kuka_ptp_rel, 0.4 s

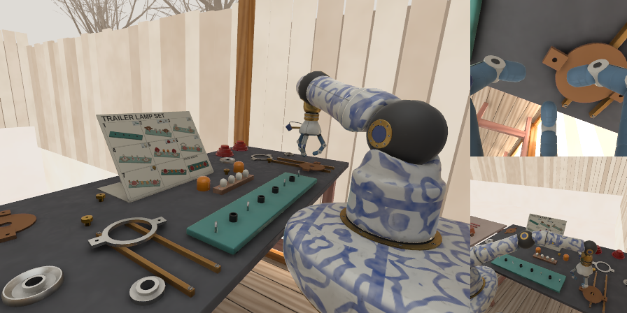R joints 41 73 -62 43 58 85 15, 384 -547 84, 0 0 -100, -5 -100 0, 43, tips 0 -33 137, 24 14 132, -24 14 132. Torso joints 528. Base. Camera 66 508 319, 53 -81 -23, -83 -55 3

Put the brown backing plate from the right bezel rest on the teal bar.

PTP_REL {A1 0.03, A2 0.43, A3 0.22, A4 0.01, A5 0.04, A6 -0.59, A7 -0.06}
GRIP(40.2)
SET_thumb({thumb_x 0.0, thumb_y 1.6, thumb_z -1.1})
SET_index({index_x 0.4, index_y -0.7, index_z -0.2})
SET_middle({middle_x -0.4, middle_y -0.7, middle_z -0.2})
